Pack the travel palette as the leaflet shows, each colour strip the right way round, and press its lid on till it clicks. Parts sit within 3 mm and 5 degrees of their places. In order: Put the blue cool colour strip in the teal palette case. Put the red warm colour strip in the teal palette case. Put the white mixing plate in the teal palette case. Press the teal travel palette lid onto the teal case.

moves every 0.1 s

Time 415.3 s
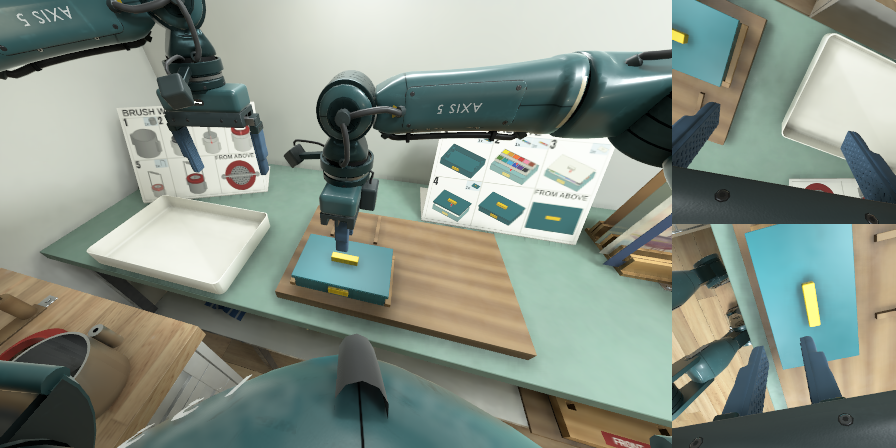C544 R503572313501600498526501597031e577511297 L455549336500600500400500509110e396507290

done
